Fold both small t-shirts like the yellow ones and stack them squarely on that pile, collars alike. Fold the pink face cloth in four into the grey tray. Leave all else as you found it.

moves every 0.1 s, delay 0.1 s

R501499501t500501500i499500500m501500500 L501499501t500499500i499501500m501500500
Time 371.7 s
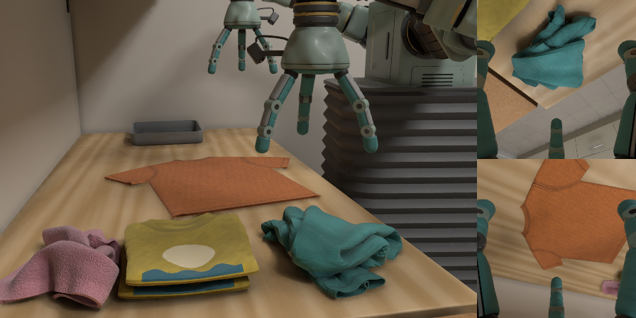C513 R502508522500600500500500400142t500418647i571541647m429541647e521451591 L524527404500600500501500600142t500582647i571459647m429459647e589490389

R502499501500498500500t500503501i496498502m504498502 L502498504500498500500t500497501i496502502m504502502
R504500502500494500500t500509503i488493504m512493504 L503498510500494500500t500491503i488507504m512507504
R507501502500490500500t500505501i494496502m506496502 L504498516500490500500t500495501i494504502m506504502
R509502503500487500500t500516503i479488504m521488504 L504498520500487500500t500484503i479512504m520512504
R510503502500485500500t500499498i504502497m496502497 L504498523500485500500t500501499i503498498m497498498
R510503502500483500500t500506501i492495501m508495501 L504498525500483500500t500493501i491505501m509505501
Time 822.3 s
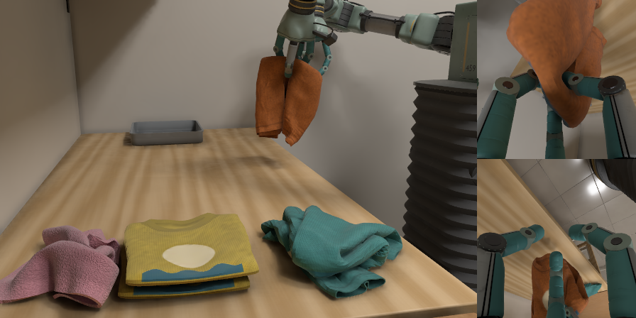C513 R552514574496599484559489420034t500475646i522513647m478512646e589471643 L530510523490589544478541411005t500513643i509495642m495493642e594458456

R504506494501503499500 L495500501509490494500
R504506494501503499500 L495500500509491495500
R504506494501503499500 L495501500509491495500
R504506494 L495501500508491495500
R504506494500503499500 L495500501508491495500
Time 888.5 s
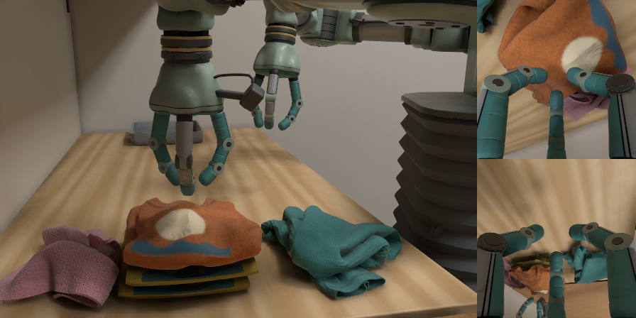C513 R515532464489598484576498435035t500474647i522513646m478513646e552483536 L482538388499600506500506400025t500522645i517490644m483491644e533481334

L498510509496495499500t500498500i497502500m503502500
L500505505t500501502i503499502m497498502
Lt500501501i502499501
hold
hold
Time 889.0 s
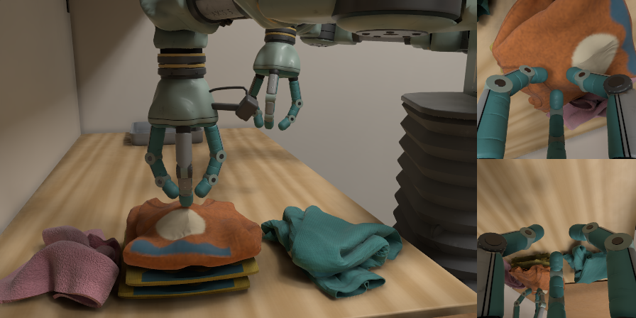C513 R515532464489598484576498435035t500474647i522513646m478513646e552483536 L481543392500600500508500400027t500522647i519490646m482490646e529482340

hold
L501499500
L501501500
L501504500
L501505500
L501506500
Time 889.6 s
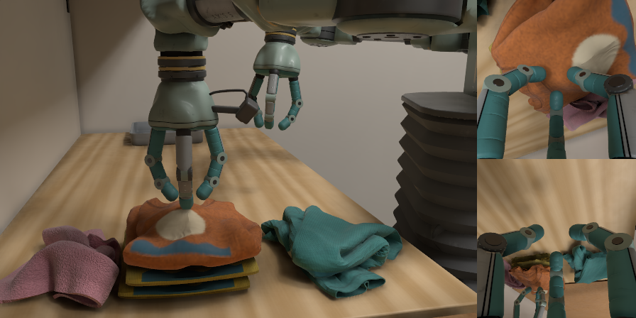C513 R515532464489598484576498435035t500474647i522513646m478513646e552483536 L481544392500600500508500400029t500523647i520489646m481489647e529483340

L501506500
L501506501
L501506501499499500500
L501506501
L501506500
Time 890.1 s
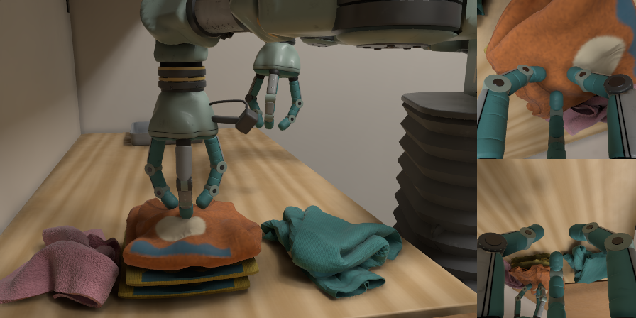C513 R515532464489598484576498435035t500474647i522513646m478513646e552483536 L481547392500600500508500400029t500523646i520489646m481489647e529484340

L501505500
L501505500
L501506500
L502506500
L502506500
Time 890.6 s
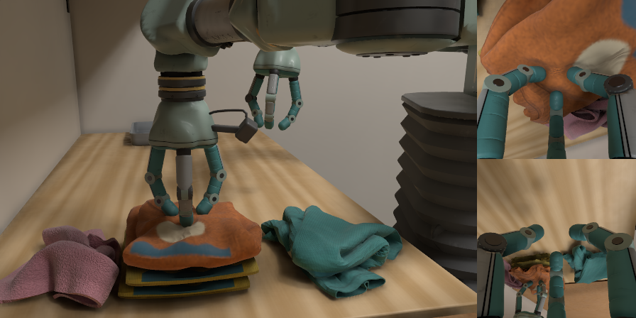C513 R515532464489598484576498435035t500474647i522513646m478513646e552483536 L481550391500600500509500400029t500523646i520489646m481489647e529486340

L501506501
L501506501
L501507501m499500500
L501507500
L501499500t500501501
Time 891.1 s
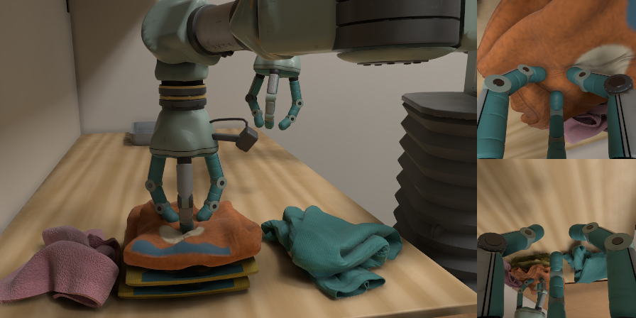C513 R515532464489598484576498435035t500474647i522513646m478513646e552483536 L481552391500600500509500400028t500522646i520489646m481489646e529488340

Lm499498501
Lt500502501m498498501
hold
Li501499501
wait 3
Lt500503500i502498500m497498500
Lt500504500
L502499501
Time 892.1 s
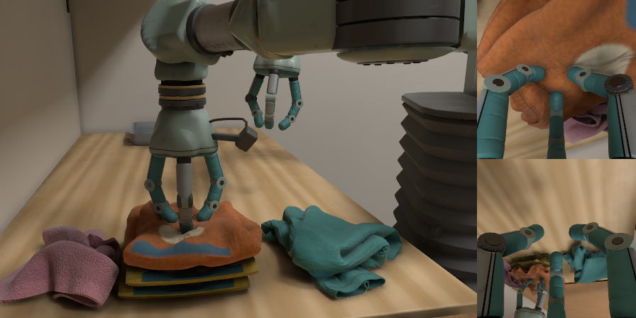C513 R515532464489598484576498435035t500474647i522513646m478513646e552483536 L480552391500600500509500400032t500524646i521488647m479488646e529488340

Lt500503501m497498501
Lt500505501i503498500m496497501
hold
Lt500506501i505497500m495496501
Lt500505500m495497500
Lt500506500i504498500m494496500
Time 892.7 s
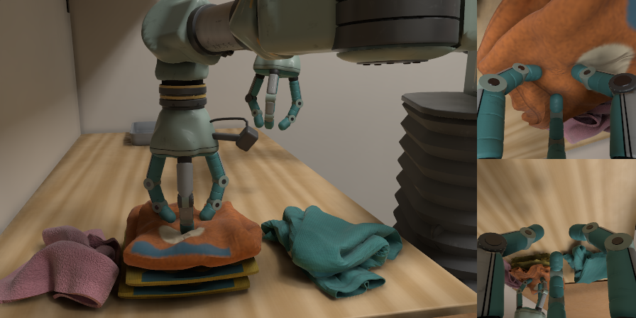C513 R515532464489598484576498435035t500474647i522513646m478513646e552483536 L481552392500600500508499400041t500529647i524485647m476486647e529488340

L501499501i501500500m495497500
Lt500506500i502499500m494496500
Lm495497500
Lt500506500i503498500m494497500
hold
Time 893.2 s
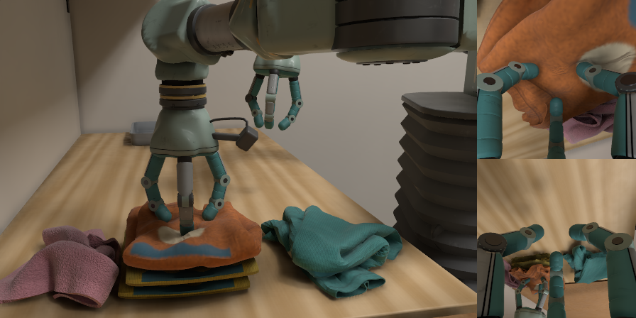C513 R515532464489598484576498435035t500474647i522513646m478513646e552483536 L481552392500600500508500400053t500535647i528484647m469482646e529488340

Lt500505500i504498500m495497500
Lt500504500
Lt500505500i504498500m496497500
L501498501
Lt500505500i504498500m496497501
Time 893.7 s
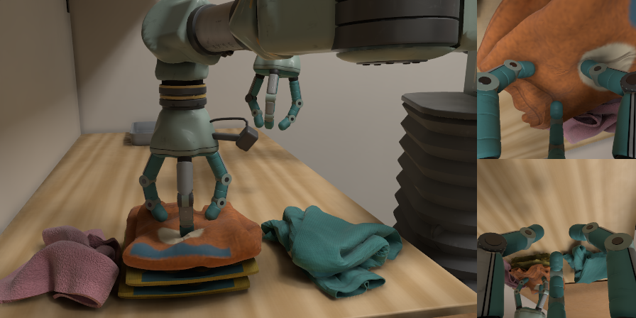C513 R515532464489598484576498435035t500474647i522513646m478513646e552483536 L481552392500600500508500400065t500541646i532481647m464479646e529488340

L502498501501500501500m497498501
L502499501t500505500i504498500m496497500
Lm497498500
L501499500500500500500t500505500i504498500m496497500
Lm497498500
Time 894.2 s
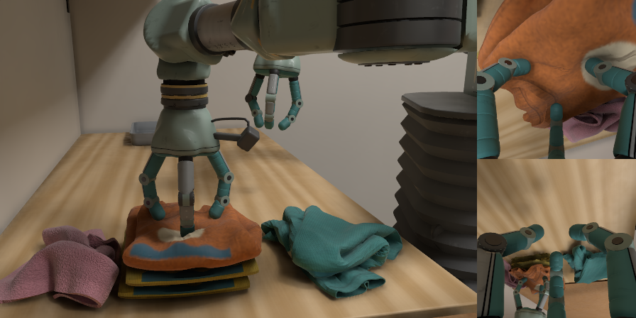C513 R515532464489598484576498435035t500474647i522513646m478513646e552483536 L481552392499600500508500400074t500546646i537479647m460477647e529488340

Lt500504501
L501499501t500502501i499501500m499500500
Lt500493500i491505499m508505499
Lt500486498i483509496m517510497
Lt500482497i480511494m521512495
Li487507497m514508497
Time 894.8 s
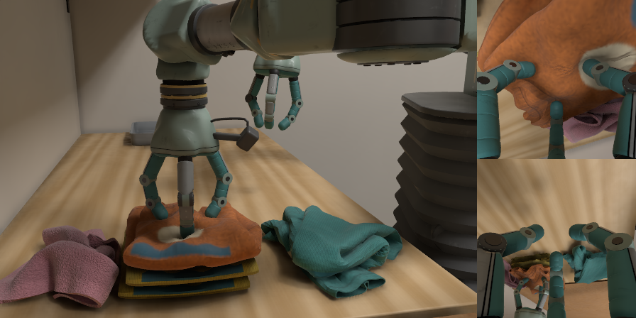C513 R515532464489598484576498435035t500474647i522513646m478513646e552483536 L481552392500600500508500400056t500539646i528484645m468482645e529488340

Lt500493500i495503500m506503500
Li500500502m500500502
Lt500498501
Li500500501
Lt500499501i501500502m499499501
hold
Lm499499501
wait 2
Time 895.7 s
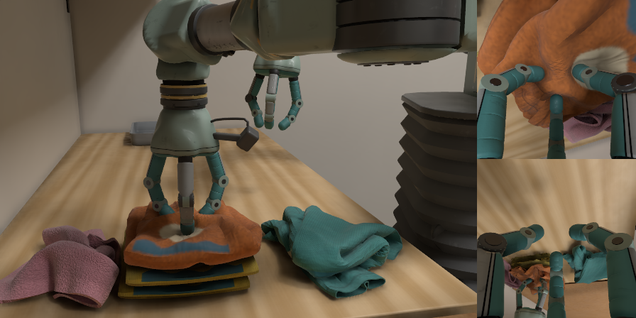C513 R515532464489598484576498435035t500474647i522513646m478513646e552483536 L481552392500600500508500400039t500530646i521488646m476486646e529488340

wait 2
L501489501i501499500m499499500
L501480501t500501500i503498501m498499501
L501469501t500505500i508495501m494497501
L502464500t500502501i505497501m498499501
L505461501t500501500
L510460502t500496500i497502500m504502500
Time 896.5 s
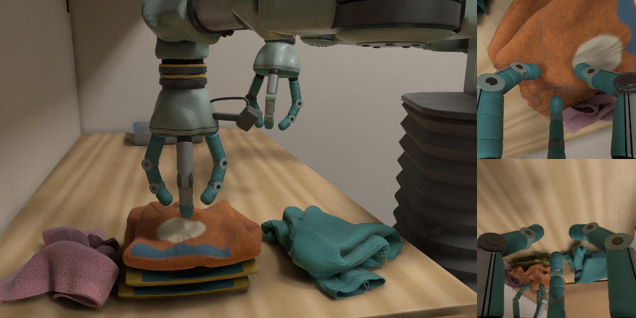C513 R515532464489598484576498435035t500474647i522513646m478513646e552483536 L481544392500600500508500400048t500533647i527484647m472484647e529483340

L518463505t500497499i495503499m504502499
L524466507t500493498i490506497m509505497
L527473508t500495500i497502500m503502500
L526478508t500496499i495503498m505503498
L519487505500500499500t500500501i502499501m499500501
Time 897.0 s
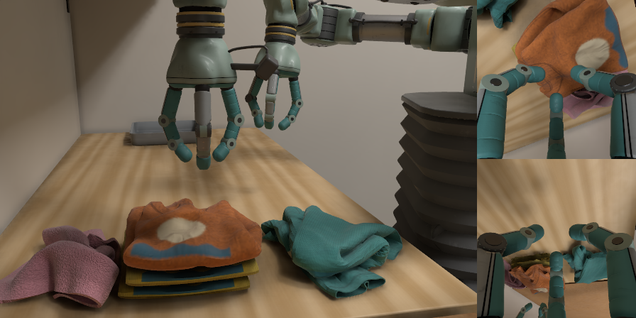C513 R515532464489598484576498435035t500474647i522513646m478513646e552483536 L489529394499600500508500400033t500526646i520488646m479488645e532474337

Lt500498499i496502499m504502499
L504497501t500492497i490506496m510506496
Lt500499500i499501500m501501500
Lt500502502i505497502m496497502
hold
